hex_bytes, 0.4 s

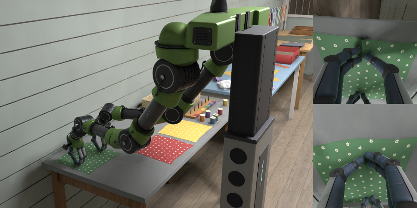R -308 879 1700, 0 100 0, 84 1 -54, 3, tips 0 -10 146, 12 8 146, -12 12 146. L -400 879 1558, 0 100 0, -84 -1 54, 7, tips 0 8 146, 12 -18 147, -12 -13 146. Base. Camera 897, 0 35 94, 100 1 0

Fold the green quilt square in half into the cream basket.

800800800800800800FF18009866E58006AB7468006A374F800800800800800800FEE8006B671180093977280092E767800800800
